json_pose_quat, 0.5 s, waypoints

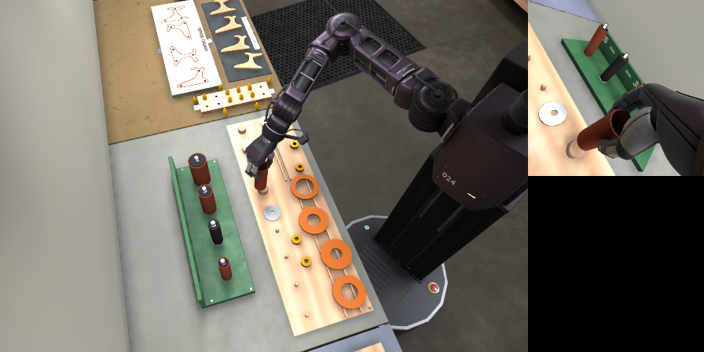R 384 -413 131, 0 0 -100, 100 -1 0, 33, tips 13 16 105, 20 62 106, 5 62 105, -8 34 54, -18 33 49. Base. Camera 761 17 1028, -35 -39 -85, -75 66 1
{"arm": {"position": [0.384, -0.413, 0.131], "rotation": [0.001, -0.711, -0.703, -0.001], "gripper": 0.033, "thumb": [0.013, 0.016, 0.105], "index": [0.020, 0.062, 0.106], "middle": [0.005, 0.062, 0.105], "ring": [-0.008, 0.034, 0.054], "little": [-0.018, 0.033, 0.049]}, "base": [0.000, 0.000, 0.000]}

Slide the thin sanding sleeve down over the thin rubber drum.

{"arm": {"position": [0.482, -0.393, 0.194], "rotation": [0.007, -0.711, -0.703, 0.000], "gripper": 0.030, "thumb": [0.013, 0.019, 0.105], "index": [0.020, 0.060, 0.106], "middle": [0.005, 0.061, 0.105], "ring": [-0.008, 0.035, 0.053], "little": [-0.018, 0.033, 0.048]}}
